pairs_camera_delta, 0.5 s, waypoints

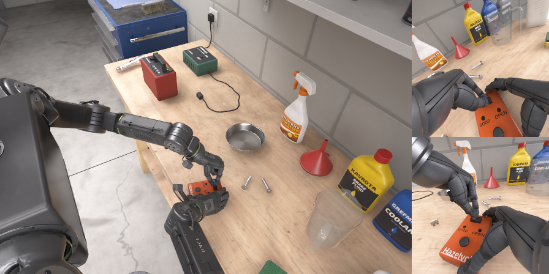R 3 186 903, -13 0 99, 98 -16 13, 81, tips 15 -21 98, 19 98 99, 5 98 100, -9 97 99, -24 90 84. L 29 146 894, 6 88 48, -97 17 -18, 0, tips 12 -31 105, 14 -43 106, 5 -37 54, -9 -34 48, -18 -33 44. Camera 794, 0 -70 -71

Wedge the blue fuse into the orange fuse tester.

R: position x=-1 y=+3 z=+4 rotation rx=-0.1 ry=+0.2 rz=+0.5 thumb thumb_x=-9 thumb_y=+27 thumb_z=+7 index index_x=-2 index_y=-19 index_z=+6 middle middle_x=+0 middle_y=-9 middle_z=+2 ring ring_x=+0 ring_y=-16 ring_z=+5 little little_x=+0 little_y=+0 little_z=+0 | L: position x=+4 y=+0 z=-1 rotation rx=-4.8 ry=-5.1 rz=-4.2 grip=+1 thumb thumb_x=+1 thumb_y=-11 thumb_z=-4 index index_x=+1 index_y=+10 index_z=-4 middle middle_x=+0 middle_y=-1 middle_z=-1 ring ring_x=+0 ring_y=+0 ring_z=+0 little little_x=+0 little_y=-1 little_z=-1
